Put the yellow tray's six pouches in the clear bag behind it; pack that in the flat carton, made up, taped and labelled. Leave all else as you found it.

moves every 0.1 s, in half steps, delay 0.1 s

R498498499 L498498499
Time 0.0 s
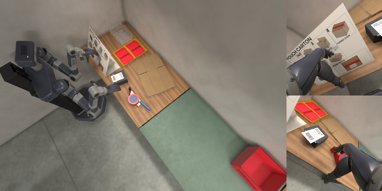C570 R422775366500600500577500564096t515488623i521606624m504606625r487607622l472604602e378790322 L366774454500600500423500436096t515512623i521394624m504394625r487393622l472396602e319790415

R498496501 L498496501
R498490501e500492500 L498490501e500492500
R496482501e498484499 L496482501e498484499
R496474499e498476499 L496474499e498476499
R496466499e500470500 L496468499e498470499
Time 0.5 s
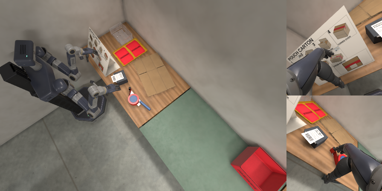C570 R422772366500600500577500564096t515488623i521606624m504606625r487607622l472604602e378788322 L366771454500600500423500436096t515512623i521394624m504394625r487393622l472396602e319788415

R498458501e502462501 L498460499e500462500
R498452501e504456501 L498454501e502456501
R498446501e506450500 L498448501e506450502
R498452499e502456499 L498452501e504454501
R498460499e500462500 L496460501e500460500
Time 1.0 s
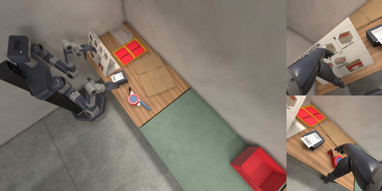C570 R422760366500600500577500564096t515488623i521606624m504606625r487607622l472604602e379777322 L366759454500600500423500436096t515512623i521394624m504394625r487393622l472396602e320777415

R496462499e498464499 L496462499e498462499
R496458501e500462500 L498460499e500460500
R496460501e499462502 L498462501e500462500
R498460501e500462500 L496460501e500462500
R498460499e500462500 L496460499e500462500
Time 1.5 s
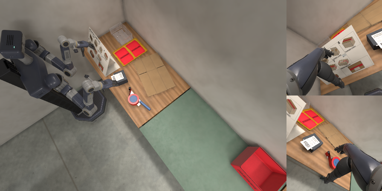C570 R422749366500600500577500564096t515488623i521606624m504606625r487607622l472604602e379766322 L366748454500600500423500436096t515512623i521394624m504394625r487393622l472396602e320765415

R498460499e500464500 L498462499e500462500
R496462499e500464500 L498462501e500464500
R496462501e500464500 L496462501e500464500
R498460501e500464500 L496462501e500464500
R498460501e500464500 L496462499e500462500
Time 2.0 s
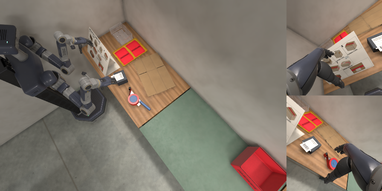C570 R422738366500600500577500564096t515488623i521606624m504606625r487607622l472604602e379755322 L366738454500600500423500436096t515512623i521394624m504394625r487393622l472396602e320755415

R496462499e498464499 L498462499e500462500
R496462499e498464499 L498462501e498462499
R498458501e499462502 L496460501e500460500
R498460501e499462502 L496460501e498462499
R496460501e498462499 L498460501e500460500
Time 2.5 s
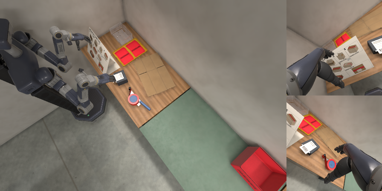C570 R422727366500600500577500564096t515488623i521606624m504606625r487607622l472604602e379744322 L366727454500600500423500436096t515512623i521394624m504394625r487393622l472396602e320744415

R496458499e500460500 L498458499e500460500
R496458499e500460500 L496458499e500460500
R498456501e500460500 L496458501e500460500
R498456501e500458500 L496458501e500458500
R496458501e500460500 L496458501e500460500
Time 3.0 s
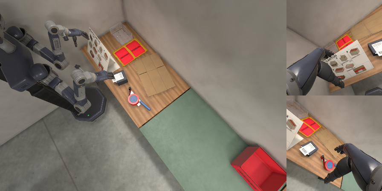C570 R422716366500600500577500564096t515488623i521606624m504606625r487607622l472604602e379733322 L366716454500600500423500436096t515512623i521394624m504394625r487393622l472396602e320733415

R496460501e498464499 L496462501e500462500
R496460499e500462500 L498460499e500462500
R496460499e500462500 L498460499e500462500
R498462501e498464501 L496464501e498464499
R498468501e494470500 L496470501e494468498
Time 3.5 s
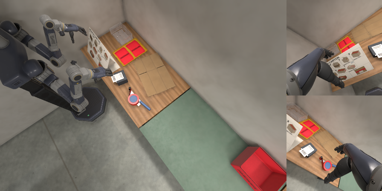C570 R422705366500600500577500564096t515488623i521606624m504606625r487607622l472604602e379722322 L366705454500600500423500436096t515512623i521394624m504394625r487393622l472396602e320722415

R496478501e494478500 L496476501e494476498
R496486501e498488501 L496484501e498486499
R496492501 L498494499
hold
hold
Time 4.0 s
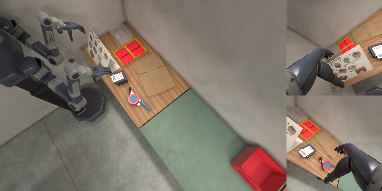C570 R422702366500600500577500564096t515488623i521606624m504606625r487607622l472604602e378717322 L366701454500600500423500436096t515512623i521394624m504394625r487393622l472396602e319717414

hold
hold
E507508
E524531
E545559
E559576
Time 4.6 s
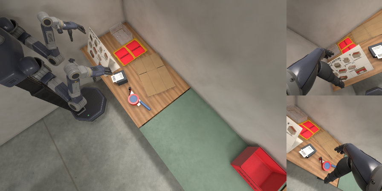C570 R422701366500600500577500564096t515488623i521606624m504606625r487607622l472604602e378717322 L366701454500600500423500436096t515512623i521394624m504394625r487393622l472396602e319716414

E556573
E538549
hold
hold
hold
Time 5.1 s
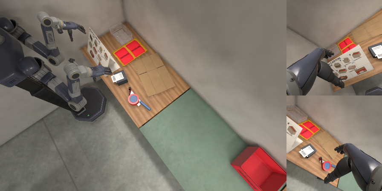C570 R422701366500600500577500564096t515488623i521606624m504606625r487607622l472604602e378717322 L366701454500600500423500436096t515512623i521394624m504394625r487393622l472396602e319716414

hold
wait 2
R488512511500472500500e486498482 L484520514502504497500e482516487
R481526523500446500500e472494466 L473542528505508492500e465530473
R474530526501438498500e471490463 L468548532505510492500e457534471
R473530528501438498500e476484466 L466548531505510492500e459530474
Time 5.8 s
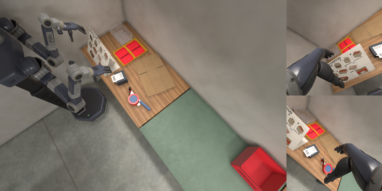C570 R421705369499600500562501578096t515488623i521606624m504606625r487607622l472604602e375716318 L364706457503600502421503438096t515512623i521394624m504394625r487393622l472396602e315720412

R476530527500438500500e484476469 L468550532505510492500e459540491
R477530528502436501500e492472476 L470552533505510492500e461550509
R477530528502438501500e504482493 L471550534505510492500
R476532527500438500500e510484499 L470550533505510492500
R476530527501438498500e514476500 L468550532505508492500
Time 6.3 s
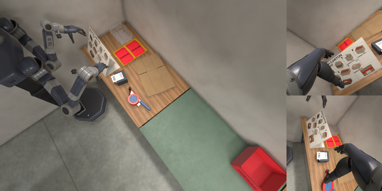C570 R415713376500600500507500600096t515488623i521606624m504606625r487607622l472604602e372711312 L356720466511599506416512447096t515512623i521394624m504394625r487393622l472396602e304732411

R476530527503438499500e519464500 L468550532505508492500
R476530527500438500500e526462507 L469550530505510492500
R476530527500438500500e530460512 L471550531505510492500e422558548
R476532527500438500500e533456516 L470550533505510492500
R477530528500438500500e536456522 L471546531504508493500
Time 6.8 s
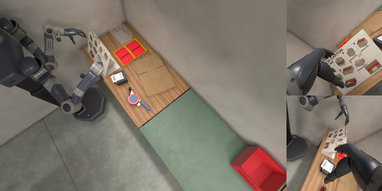C570 R409723384500600500448500586096t515488623i521606624m504606625r487607622l472604602e378701313 L349734475520598510413522456096t515512623i521394624m504394625r487393622l472396602e286747420

R476530527500438500500e537464531 L481526519503504495500
R477530526500438500500e539458536 L492508505
R479532527502438501500e540452542
R480530525502442501500e536458544
R486516515501464498500e521480530
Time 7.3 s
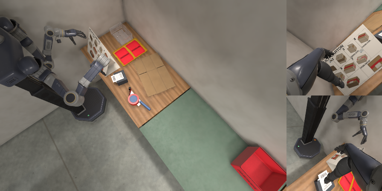C570 R403732392499600500409500541096t515488623i521606624m504606625r487607622l472604602e388689322 L345740480524596511412526460096t515512623i521394624m504394625r487393622l472396602e272753428

R492502505e506490509
Re500500500
R497498498500500500500
hold
hold
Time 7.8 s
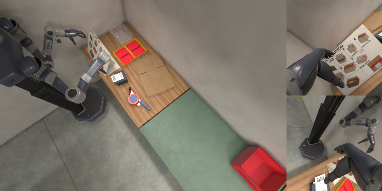C570 R402734393500600500403500526096t515488623i521606624m504606625r487607622l472604602e391686325 L345740480524597511412526460096t515512623i521394624m504394625r487393622l472396602e272753428

hold
R494498501 L494500501
R493496500
hold
R497498501 L496498500
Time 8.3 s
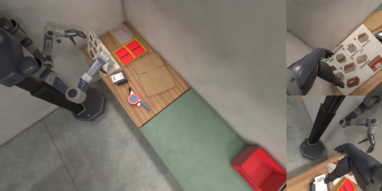C570 R401734394500600500403500526096t515488623i521606624m504606625r487607622l472604602e391686325 L345740480524597511412526460096t515512623i521394624m504394625r487393622l472396602e272753428

hold
hold
Rt500499500i500502500
Rt500493497i500508496m500505498r500502499
Rt500485492i500515492m500513493r500509495l500505497
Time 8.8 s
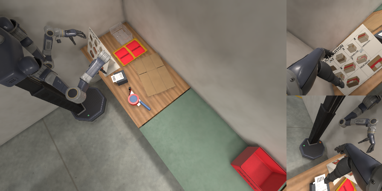C570 R401734394500600500403500526096t515488623i521606624m504606625r487607622l472604602e391686325 L345740480523597511412526460096t515512623i521394624m504394625r487393622l472396602e272753428

Rt501479487i500520487m500516489r500517489l499509494
Rt500482486i500519485m500515488r500518487l498516486
Ri500512489m500511491r500512491l498516484
Ri500506493m500509493r500508493
Rm500505496r500505496
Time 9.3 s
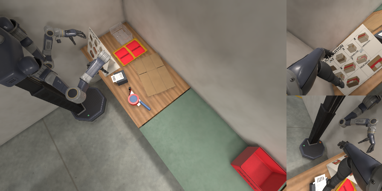C570 R401734394500600500403500526096t515464607i521629609m504627611r487627608l471619590e391686325 L345740480524597511412526460096t515512623i521394624m504394625r487393622l472396602e272753428

hold
Rl499503496 B501498502
Rl499503496 B503494510
B506488520
B509481530
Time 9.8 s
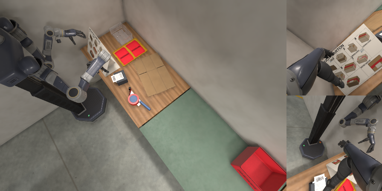C570 R403734396500600500403500524096t515464607i521630607m504630608r487631605l470622587e393686326 L344740480523597512413526458096t515512623i521394624m504394625r487393622l472396602e273753428

B512474540
B515469549
L501500498 B518464556
B520460563
B522457569
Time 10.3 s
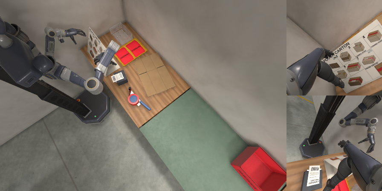C570 R418734411500600500400500506096t515464607i521630607m504630608r487631605l470623586e418686340 L345740484521597516422526443096t515512623i521394624m504394625r487393622l472396602e282753420

B524455573
B525453576
B525452578
B525452578
B525453576
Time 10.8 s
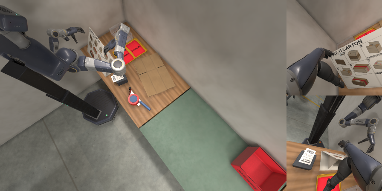C570 R434734441500600500403500477096t515464607i521630607m504630608r487631605l470623586e454686372 L344740490515597521442526423096t515512623i521394624m504394625r487393622l472396602e301753411

B524455573
B522457569
B520460564
B518465557
B516470549
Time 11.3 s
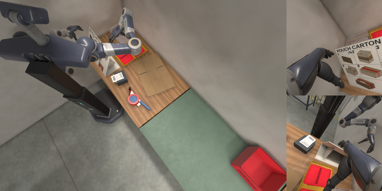C570 R441734472500600500412500452096t515464607i521630607m504630608r487631605l470623586e479686412 L341740496509597524464526410096t515512623i521394624m504394625r487393622l472396602e322753408

B512474540
B509480531
B506487521
B503494510
hold
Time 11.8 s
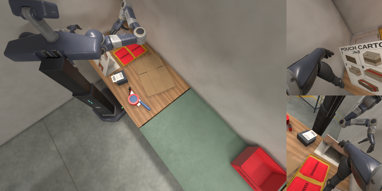C570 R441734487500600500419500441096t515464607i521630607m504630608r487631605l470623586e488686435 L339740498506597525476526406096t515512623i521394624m504394625r487393622l472396602e332753408

hold
hold
hold
hold
hold
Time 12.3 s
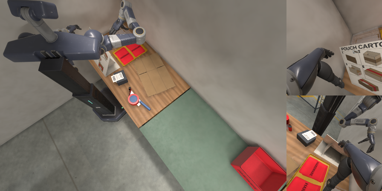C570 R441734487500600500419500441096t515464607i521630607m504630608r487631605l470623586e488686436 L339740498506597525476526407096t515512623i521394624m504394625r487393622l472396602e332753408

hold
hold
R494538499i500499501m500499501
R492580499t500501500m501500500r500499501l500501498e494540503
R492596501t500503502i500498501m500499500e492544503
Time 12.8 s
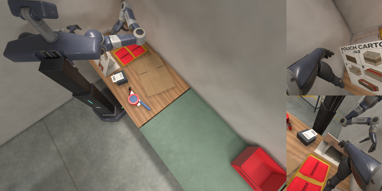C570 R440740487500600500419500441096t515464607i521629607m504630609r487631605l470623586e487688436 L339740497506597525476526407096t515512623i521394624m504394625r487393622l472396602e332753408

R492594501500498500500t500502501i500499501m500499501r500498501l500501499e489546507
R490592499t500503502i500499501e487546508
R490590499t500501501i500499502m500498502r500498501e487544506
R492590499t500503502i500499501m500499500r500499501e485542508
R492592499502498500500t500500501i500498502m500498502l500499501e481542510
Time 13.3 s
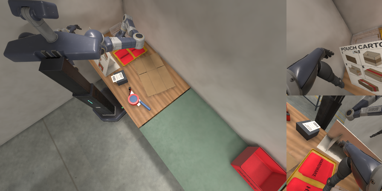C570 R439767488500600499419499441096t515467609i521628609m504628610r487628606l470623586e484701437 L339740498506597525476526406096t515512623i521394624m504394625r487393622l472396602e333753408

R492592501t500501502i500497502m500499501e477544511
R492592501t500499501i500499501m500498502r500499501e475544513
R492592499t500501500i500498501m500499500e474542515
R492590499t500505503i500496502m500498501r500498502l501499501e472540516
R492592499502498500500t500501500i500499500m500501500
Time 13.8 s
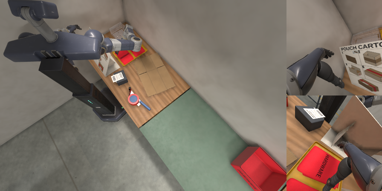C570 R437793488500600499420499440096t515468610i521625611m504626611r488627608l470622587e478713440 L339740498506597525476526406096t515512623i521394624m504394625r487393622l472396602e332753408

R492588501t500503502i500499501m500499501
R494568499t500498499i500502499m500501500
R496544498t500504502i500498501m500498500
R498528498t500498500i500501500m500499501
R500520498t500501501i500499501
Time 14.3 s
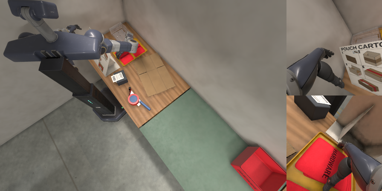C570 R436813488499600500420500439096t515471612i521623612m504625612r488626609l471621588e470723444 L339740498506597525476526406096t515512623i521394624m504394625r487393622l472396602e332753408

R500514498t500504503i500497502m500498501
R498510498t500498499i500501500m500500501
R498506498i500502499
hold
Rt500502501i500498501m499500500r500498502l501498502
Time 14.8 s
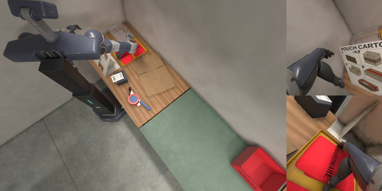C570 R436815488499600500420499439096t515469612i521624612m504625612r488626609l471621588e468725445 L339740497506597525476526407096t515512623i521394624m504394625r487393622l472396602e332753408

R498504498500500498500t500508505i500494503m500498501
Rt500515508i500491505m500496502
Rt500517508i500492504m500495502
R498502498t500525511i500488505m499492503r500495503l501497504
R500502496t501529511i500486506m499492503
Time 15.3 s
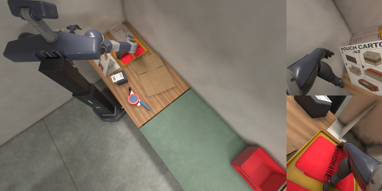C570 R436815489500600500420500440096t516475615i521619615m505623613r488624611l471619590e468725445 L339740497506597525476526407096t515512623i521394624m504394625r487393622l472396602e332753408

R498502496t501532510i500485505m500492502e501496506
R497502494t502532508i500485505m500494502r500498501l500498502
R495502495t502531506i500486504m500495502r500498502l500498502
R495502495t502528504i500489503m500496502r500498502l500498502
R497504494t502528502i500490503m500496502r500497503l500497503
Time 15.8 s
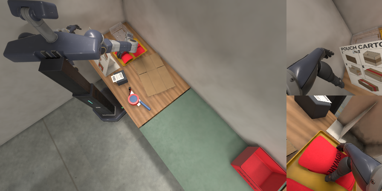C570 R436813489501600501420502440096t515494623i521603621m504613617r488618615l472615594e469723445 L339740497506597525476526407096t515512623i521394624m504394625r487393622l472396602e333753408

R495504493t502529502i500485506m500487507r500493504l500493505
R493502493t501533500i500485506m500487507r500488506l500489508
R495504493t501530499i500486505m500489506r500488504
R497506494t501527499i499484503m500490503r500488502l500491505
hold
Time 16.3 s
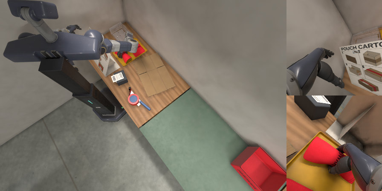C570 R436811489500600501420501439051t516527625i521589628m504598625r488605621l472604603e470722444 L339740498506597525476526407096t515512623i521394624m504394625r487393622l472396602e333753408

R500506498t501515494i500480497m500486499r500488500l500490505
R500506498t503524485i500468491m500474496r500484500l500487505
Rt503521485i500469490m500475496r500479500l501480504
Rt502518488i500474491m500476496r500476500l501476502
Rt501512494i500482495r500479500l500480500
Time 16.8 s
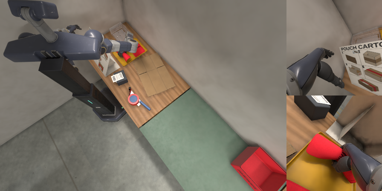C570 R436812489499600499420499439000t518551615i520564623m504569622r488581621l472582610e470723445 L339740498506597525476526406096t515512623i521394624m504394625r487393622l472396602e333753408

Ri500482495r500486500l500487499
Rt501514493i500480494m501492499r500491500l500492499
Rt501516491i499479492m501492498r500495500l500495500
Rt501517491i499478492m500491498r500496500l500496500
Rt501518490i499477491m500491497r500497500l500496500 L500500498
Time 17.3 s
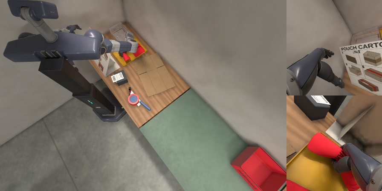C570 R436812489500600500420499439000t518550617i520563625m505562623r488561621l472564609e470723445 L339740498506597525476526407096t515512623i521394624m504394625r487393622l472396602e333753408

R498502498m500491497r500497500
Rt502519489i500476491m501490497r500497500l500497500
Rt502520489l501497500
Ri499475490m500490496r500497500
Rt500521488l500497500
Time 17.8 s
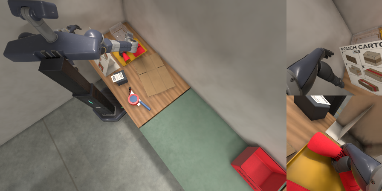C570 R436811489499600500420499440000t520549618i524563626m505561625r488559622l472560609e470723445 L339740498506597525476526406096t515512623i521394624m504394625r487393622l472396602e333753408

Rt499522488m500490496
Rt497523487i489477491r500497499
Rt497524486m501489495
Rl500498500
Rt498525486i491475490m500489495r500498500
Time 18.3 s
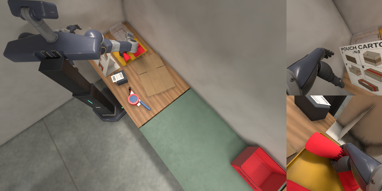C570 R436811488500600499420499439000t523548619i528562626m504560625r487556622l472558609e470723444 L339740497506597525476526407096t515512623i521394624m504394625r487393622l472396602e333753408

hold
Ri494473488r500498500l500498500
Rt501525485i499472488m501490495
hold
Rr500499500
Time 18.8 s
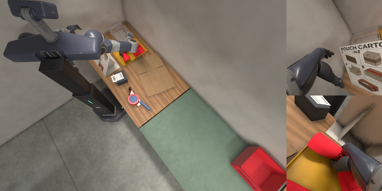C570 R436811488499600499420499439000t520549619i520563626m503558624r487554622l472556610e470722445 L339740498506597525476526407096t515512623i521394624m504394625r487393622l472396602e333753408

hold
hold
hold
R500482496
R500458496
R500432498i498471488e527468491
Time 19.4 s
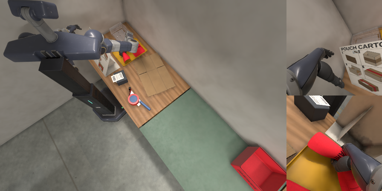C570 R436809488500600500420500439000t521549619i521563626m503558624r487553622l472555610e471722444 L339740498506597525476526406096t515512623i521394624m504394625r487393622l472396602e333753408

R500418498e529462492
R498414498m502490496l500499500e527462491
R498414498t500526484m502489495r500499500e525464493
R498414498m501489495e522462495
R498422498e518466496
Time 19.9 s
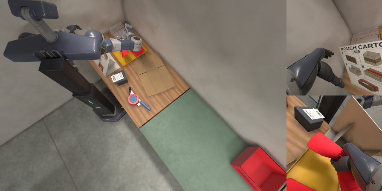C570 R436786488500600500420500439000t521549619i521563627m505558625r487553622l472555610e478712441 L339740498506597525476526406096t515512623i521394624m504394625r487393622l472396602e333753408

R498452498i498471487
R498484496
hold
hold
R496496517500522500500
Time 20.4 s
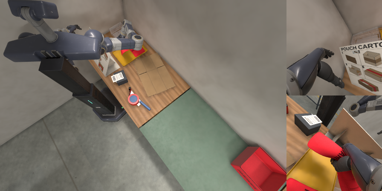C570 R436778488500600500420500439000t521549619i522563627m504558625r487553622l472554610e481708439 L339740498506597525476526406096t515512623i521394624m504394625r487393622l472396602e332753408

R492494535500546500500
R489494540500554502500e501510488
R489492540500554502500e503506488
R491492539500554502500e502508486
R489492540500554502500r500499499e502510484
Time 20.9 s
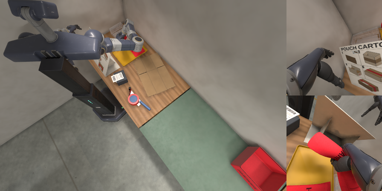C570 R434776498499600500402499479000t520549619i522563627m503558625r487553622l472554610e481710437 L339740498506597525476526407096t515512623i521394624m504394625r487393622l472396602e332753408

R489492540502554500500e502510484
R488492538502554500500e502508484
R488494538500554502500e502504486
R491494539500554502500
R491494539502554502500t501527484
